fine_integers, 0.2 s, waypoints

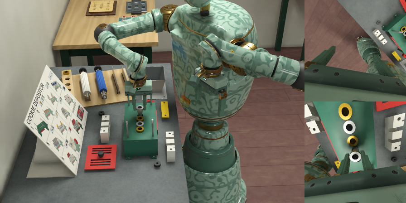R 369 -36 129, -1 0 -100, 86 -52 -1, 31. L 312 339 331, -1 0 -100, 0 -100 0, 110. Base. Camera 1083 1223 1125, -44 -71 -56, -84 54 -2
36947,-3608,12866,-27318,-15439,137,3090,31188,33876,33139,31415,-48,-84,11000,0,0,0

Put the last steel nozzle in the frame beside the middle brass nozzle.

36997,-3606,11935,-27322,-15432,130,2033,31186,33881,33138,31418,-48,-84,11000,0,17,1
